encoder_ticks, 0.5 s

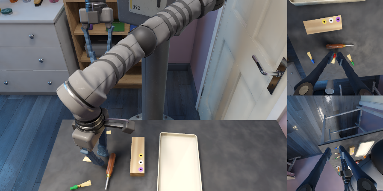R joints 99 27 -82 124 -133 102 -139, 457 7 173, 38 23 -90, -42 91 6, 28. L joints 75 -22 46 44 79 132 40, 706 166 47, -1 0 -100, 98 18 -1, 12. Camera 935 428 609, -63 -34 -70, -47 88 0
3170,2359,1117,3453,539,3213,471,28,2905,1797,2575,2546,2951,3547,2508,12

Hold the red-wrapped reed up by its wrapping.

3166,2358,1116,3451,531,3205,470,28,2901,1803,2564,2528,2984,3529,2509,12
